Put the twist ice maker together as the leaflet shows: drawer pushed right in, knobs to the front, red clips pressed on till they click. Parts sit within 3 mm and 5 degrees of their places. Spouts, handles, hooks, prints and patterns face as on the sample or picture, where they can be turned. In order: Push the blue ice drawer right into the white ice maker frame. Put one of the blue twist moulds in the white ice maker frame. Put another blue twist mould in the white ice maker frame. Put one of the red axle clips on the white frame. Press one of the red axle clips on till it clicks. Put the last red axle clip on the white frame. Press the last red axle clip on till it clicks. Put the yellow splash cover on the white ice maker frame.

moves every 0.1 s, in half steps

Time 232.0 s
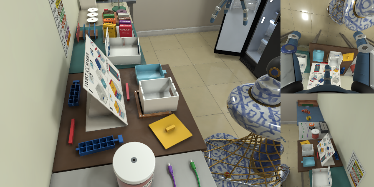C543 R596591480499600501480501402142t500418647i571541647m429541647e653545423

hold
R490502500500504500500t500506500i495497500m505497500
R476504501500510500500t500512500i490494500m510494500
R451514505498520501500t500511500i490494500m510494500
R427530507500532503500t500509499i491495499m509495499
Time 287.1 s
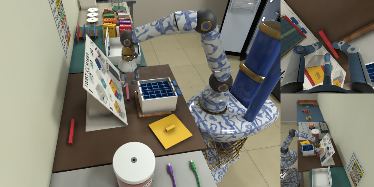C543 R476666451492600501557505418035t500475647i522512647m478513647e558581444

R495524496
hold
hold
R502500499
R502502499
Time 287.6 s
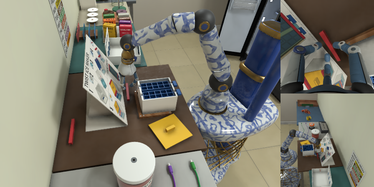C543 R474670451491600501559506420035t500475647i522513647m478513647e557582444

R500512500
R500524500
R500528500
R500522500t500502500i498499500m501499500
R500514500t500504498i495497498m504497498
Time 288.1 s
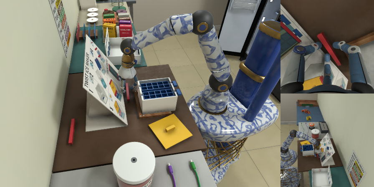C543 R474676451491600501559506420035t500475647i522513647m478513647e555582444

R500506500t500501500i498499500m501499500
R500502500
hold
Rt500505500i496498500m504498500
Rm504498500
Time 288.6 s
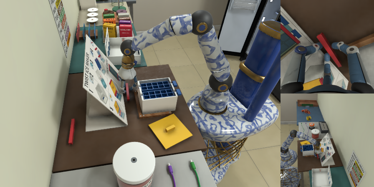C543 R474677451490600501559506420027t500479647i518511647m481511646e555583444

Rt500506500i495497500m504498500
Rt500502499i498499499m501499499
Rt500504498i494497497m505497497
Rm505497498
Ri495497498
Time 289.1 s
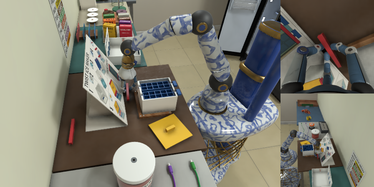C543 R474677451490600501559506420019t500483646i515510646m485508645e555583444

Rm503499499
Ri495496498m503500499
hold
hold
R500482500
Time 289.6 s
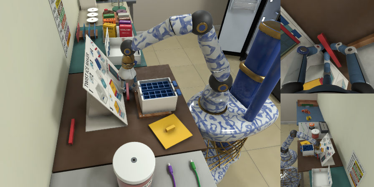C543 R474677451490600501559506420018t500483646i515509646m485508645e555583444

R502462499
R505436496500498503500m503501499
R512414493500496503500
R529402488498494504500
R544402481495492506500i495496497
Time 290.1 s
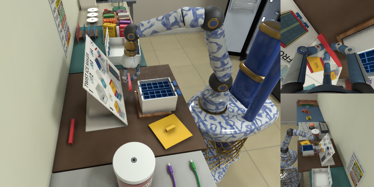C543 R479655449487599499562508422018t500483646i516509646m485508645e565578444

R567420476495494504500
R589438474496498501500
R602460474496504498500i495497498m503499499
R609478474496506495500
R612496474499504493500
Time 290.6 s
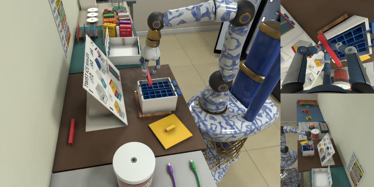C543 R504643441486599496561506421018t500483646i516509646m486508645e591573442

R614508477504498492500
R609518481507494492500
R599526484507492492500
R573528489504494492500
R543524494504496495500
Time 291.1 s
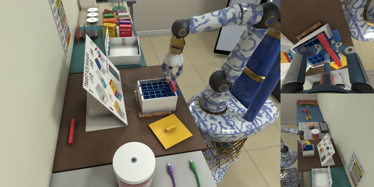C543 R528647437490600500565506424018t500483646i516509646m486508645e615575441

R520516497
hold
R499500498499500498500
hold
R500500500
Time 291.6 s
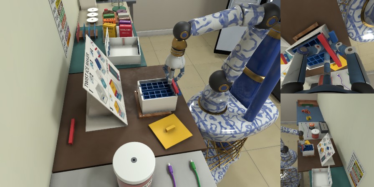C543 R531649436492600501565506425018t500483646i516509646m486508645e616575441

R498502501500502497500
R498504501499502496500
R497504500499502496500
R500504500499502496500
R500508500500502497500
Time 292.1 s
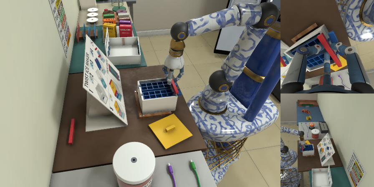C543 R531651436495600500564503423018t500483646i516509646m486508645e614575441

R500512500
R500514500m503500499
R500512500
R500506500
Rm502499499
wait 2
Ri496498498
Rt500498500i499500499m499502500
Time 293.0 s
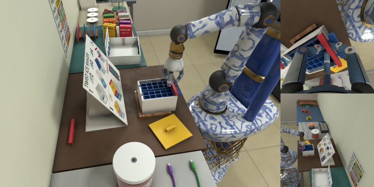C543 R531653436496600500564503423018t500483646i516509646m486507645e613574441

Rt500495501i503502500m495504501
Rt500494501i504503501m494504502
Rt500495501i504503501m495504502
Rm497502501
R500494500i501500500m499501500
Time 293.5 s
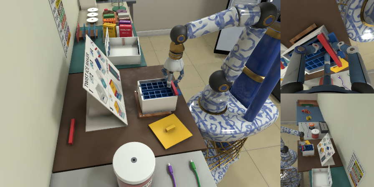C543 R531653436496600500564503423031t500477647i520512647m480512647e613574441

R500484500
R500476500
R500474500
R500480497t500506500i495497500m504497500
R502492493
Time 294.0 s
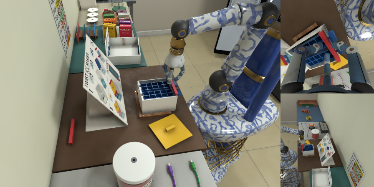C543 R531648436495600500564503423026t500479647i518510647m481511647e614575442

R503500490499500498500t500506500i495497500m504497500
R504504489t500506500i495497500m505498500
R504504489500500497500t500506500i495497500m505498500
R504502489t500506500i495497500m505498500
R503502490t500506500i495497500m505497500
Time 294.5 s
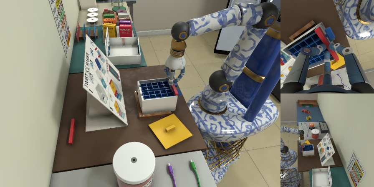C543 R532649433497600500564502423011t500488647i512507647m487508647e614575442

R503502490499500498500t500506500i494497500m505497500
R504504492t500506500i494497500m505497500
R502508496i495497499m505497499
R500512497t500503499i496498499m505497499
R499518498t500509495i489494494m510494494
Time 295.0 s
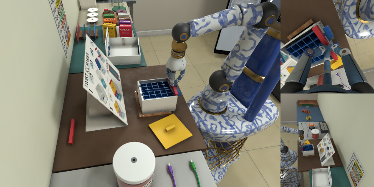C543 R533649431497600500564502423000t500493648i507504648m493505647e614575442

R499524498t500520488i476486482m523487483
R499530498t500529479i466480468m533481469
R499532498t500530477i465479465m534480466
Rt500529478i465479466m533480467
Ri466479467
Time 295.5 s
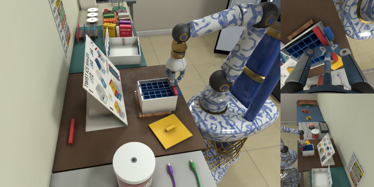C543 R532650432497600500564502423000t500496646i505504646m495504646e614574442

hold
hold
R499526496
R499512496
R499496496t500528479m532480468
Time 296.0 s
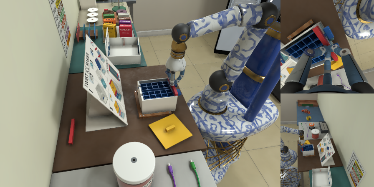C543 R532650432497600500564502423000t500496646i505504646m495504646e614575442

R490476497499504498500t500518487i476485479m522486480
R478460504499510498500t500496497i498498495m501498495
R455466510500516497500t500481500i515508500m485507500
R437480511500520497500t500481501i517510501m484509502
R442488510500514500500
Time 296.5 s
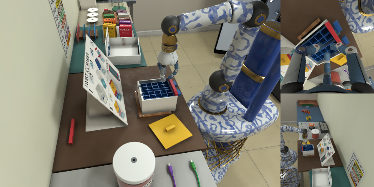C543 R523643433500600500555500417021t500480646i515509645m485509645e604573441

R459492509500506500500
R479496506
hold
hold
hold
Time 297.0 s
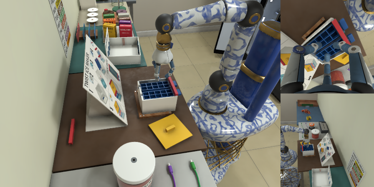C543 R518642434500600500553500415035t500475646i523513646m478512647e599573441

B501500501
B505500510
B514499526
R499500498 B523499542
R497500500500502500500 B530500554
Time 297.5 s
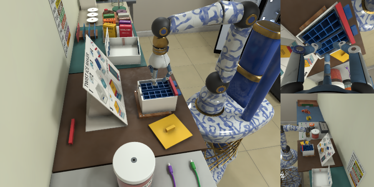C543 R512642423500600500560500420035t500475646i523513646m478512647e594573439

B534500562
R499500498500500500500 B534500562
B531500557
B524499545
B516499530
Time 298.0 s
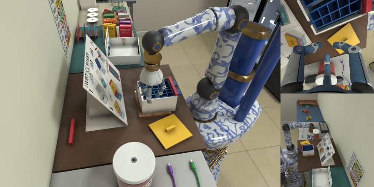C543 R504642398500600500575500434035t500475646i523513646m478512647e581573429

B507500513
hold
hold
hold
hold
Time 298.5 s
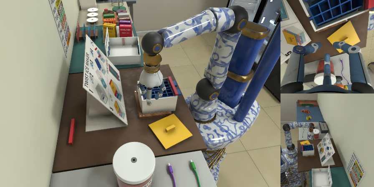C543 R504641396500600500576500435035t500475646i523513646m478512647e579573428

hold
R491488495t500501500i498499500m501500500
R477476487500502503500t500503499i496498499m505498498
R454470473501502507500t500501500i499499500m501500500
R434468460501504512500t500503499i496498498m504497498
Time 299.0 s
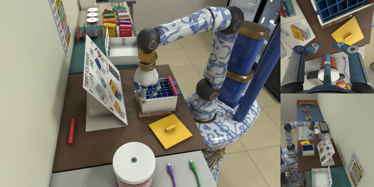C543 R497636392496600500575503434030t500476646i520512646m481512646e575573426

R419478449500504513500t500499501i501500501m498501501
R412488442499504516500
R408500434496506518500
R409512432495508519500
R413520434495506519500
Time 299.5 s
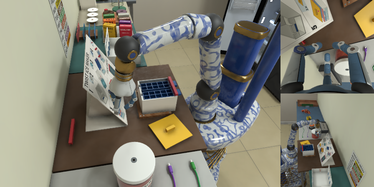C543 R472635376482598500570512430033t500476647i521512647m479512647e556575418

R413526434495506519500
R413530434495506519500
R411534435495506516500
R408536440498506514500
R406540451501504512500
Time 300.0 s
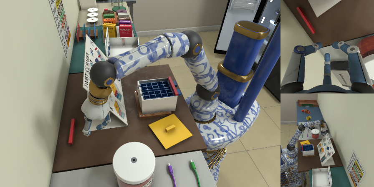C543 R450643360470595499564519426033t500476647i521512647m479512647e536585406

R407550471505504509500
R407558494506506505500
R412562523507508502500
R422566546509508498500
R436562558509506495500
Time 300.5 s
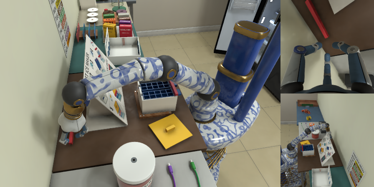C543 R424660364469595508559526424033t500476647i521512647m479512647e516605397

R449558555509504495500
R466546541506502498500
R480532526504502499500
R493516513
hold
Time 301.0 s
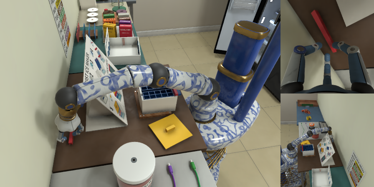C543 R418669372472595513559528424033t500476647i521512647m479512647e509614398

hold
hold
R500512497
R500524497
R500528500
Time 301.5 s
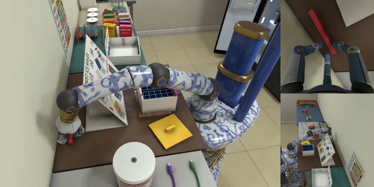C543 R418673372472595513559528424033t500476647i521512647m479512647e509614398

R501524502t500501500i499500500m501499500
R500514500t500504499i495497498m505497498
R500506500t500502500i498499500m502499500
R500502500t500503499i496498499m504498499
Rt500500501i501501501m499500501
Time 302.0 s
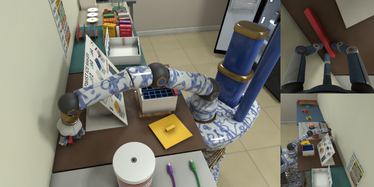C543 R418676372472595513559528424025t500479646i518510646m483510646e509614398

Rt500502500i499499500m501499500
Rt500501500i500500501m499500500
R500500500t500504498i495497498m505497498
Rt500502500i498499500m501499500
Rt500501500i498499499
Rt500503499i495497498m503499499
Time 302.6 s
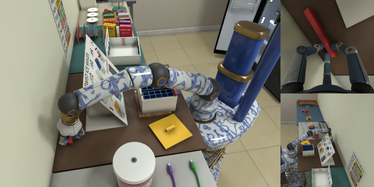C543 R418676372472595513559528424022t500481646i517510646m483509646e509614398

Ri496497498
hold
hold
R503484498
R508468494
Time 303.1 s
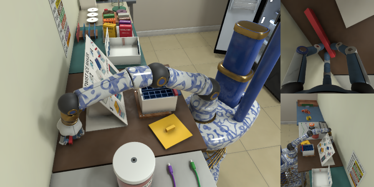C543 R418675372472595513559528424020t500482646i516509646m485508645e509613398

R529460482i496497498
R553458467503500500500
R573454453508500501500
R585452449508500501500i495497498
R593450450508500501500t500503499m503499499
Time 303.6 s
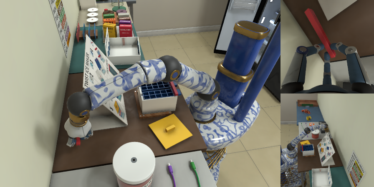C543 R430664363471594516558531425020t500482646i516509646m485508645e521602394

R597450455508500501500
R597450465506500501500
R602448479504500502500
R601448503502500503500i495496497m502500499
R596450526500500503500
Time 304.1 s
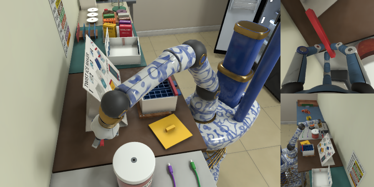C543 R457650354468592521558537427019t500483646i516509646m485508645e541587396

R586454552496500501500
R576460575491498502500i495496498
R560472593488498501500
R547482606488500497500m503501500
R536498611492500493500
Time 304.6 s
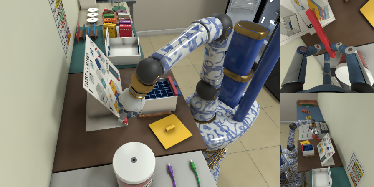C543 R479640375465593512557532425019t500483646i516509646m485508645e564574418

R532512612495500491500
R534518608498500491500
R538518607501500492500i495495497m502500499
R540520603504500492500
R536522591505500494500
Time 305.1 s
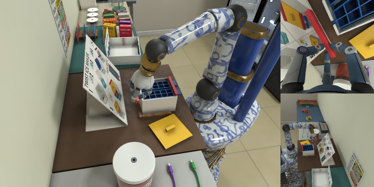C543 R490645405471595510560526424019t500483646i516509646m486508645e581573432

R526522566504500495500
R516518543504502495500
R506510521
R502502506502500499500
hold
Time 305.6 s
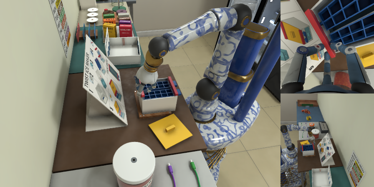C543 R494649415474596512560526425019t500483646i516509646m486508645e586574435

hold
R497504500505500496500
R496508501505500494500
R496510501504500495500
R501512502i494496497m501501500
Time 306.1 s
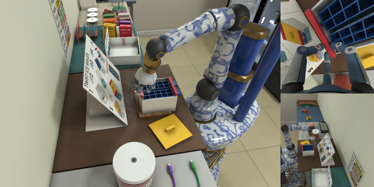C543 R494650415477596515561526425019t500483646i516509646m486508645e583573433

R503514500
R500512500
hold
R500502500
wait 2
Ri496497498
Rt500501500i499499500m501500500
Rt500499500i501500500m499500500
Rt500498500i501501500m499501500
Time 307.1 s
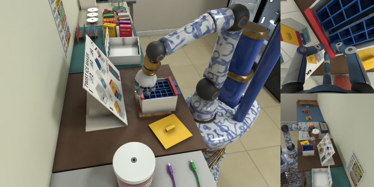C543 R494653415477596515561526426022t500481646i517510646m484508646e583573433

Rt500498500i502501500m498502500
Rt500497500i502501500m497502500
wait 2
R500498500t500499500i501501500m499501500
R500488500t500498500i502501500m499501500
R500478500t500498501m499502501
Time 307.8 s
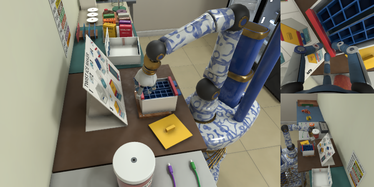C543 R494652415477596515561526425028t500478646i519511646m481510646e583573433

R500472500m499501501
R498474501t500501501i498499501m501500501
R497486510496500495500t500505500i496498500m504498500
R498498517494500492500t500505500
R496504521493500491500t500506500i495497500m505497500
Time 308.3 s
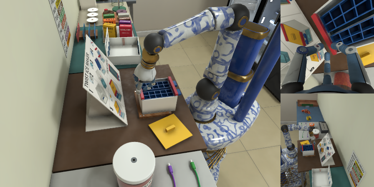C543 R494647417480597512562522425023t500481647i517510647m483510647e583573434

R498506520494500489500t500505500i496497500m504497500
R496506521494500489500t500505500i496497500m504497500
R496504521494500489500t500505500i495497500m505497500
R496504521494502489500t500505500i495498500m505498500
R498506520493500491500t500505500i495497500m505498500
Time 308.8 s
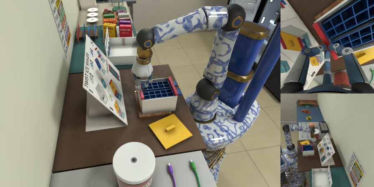C543 R493649423491599506564510424006t500490647i510506647m490506647e579573432

R499508511495500494500t500505500i495497500m505497500
R500508503t500505500i495497500m505497500
R501514502t500501499i498499499m501499499
R500522503t500505498i494497497m506497497
R500528503t500506497i494497497
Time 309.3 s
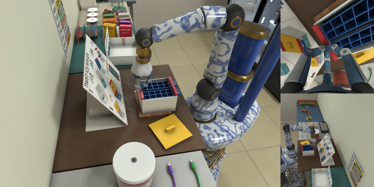C543 R493650424492600504564508423000t500493647i506504646m493504646e577573432

R498532501t500510495i489494494m512494494
Rt500520488i476486483m524486483
Rt500529479i467480469m534481469
Rt500529479i466480468m534480468
hold
R500526500
R500512500
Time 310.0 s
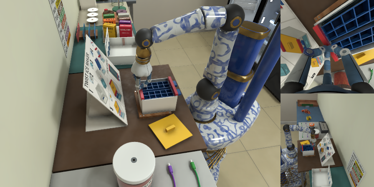C543 R493650424492600504564508424000t500494646i505503645m495503645e577573432

R502496499i467481469m533481469
R508482491500506500500t500518487i477487480m523487480
R518472481498516501500t500497497i499499495m502499495
R532476463494530499500t500483501i515509501m485509501
R547486443492542499500t500482501i517510502m484510502
